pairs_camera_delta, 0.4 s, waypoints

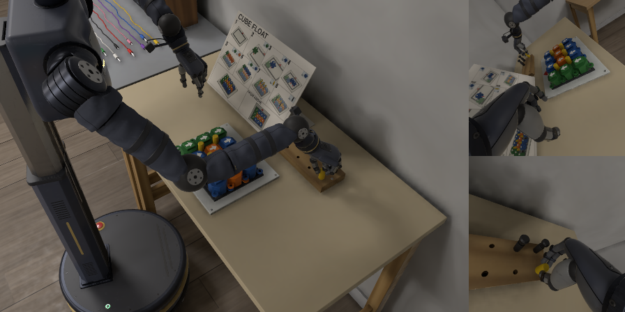R 268 43 1346, 0 68 73, 100 -6 5, 12, tips 15 34 123, 23 61 124, 6 60 124, -10 40 61, -21 40 55. L -143 -228 1516, 0 68 74, -73 -50 47, 41, tips 15 -8 125, 15 -85 125, 6 -43 74, -10 -40 66, -21 -39 60. Camera 1089, 0 -68 -74

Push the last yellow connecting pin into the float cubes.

R: position x=-35 y=-45 z=-33 rotation rx=+0.4 ry=-2.5 rz=-2.9 grip=-12 thumb thumb_x=+1 thumb_y=+11 thumb_z=-3 index index_x=-1 index_y=-6 index_z=-1 middle middle_x=+0 middle_y=-6 middle_z=-2 ring ring_x=+0 ring_y=+1 ring_z=-4 little little_x=+0 little_y=+1 little_z=-3 | L: position x=+0 y=+0 z=+0 thumb thumb_x=+0 thumb_y=+0 thumb_z=+0 index index_x=+0 index_y=+0 index_z=+0 middle middle_x=+0 middle_y=+0 middle_z=+0 ring ring_x=+0 ring_y=+0 ring_z=-1 little little_x=+0 little_y=+0 little_z=+0
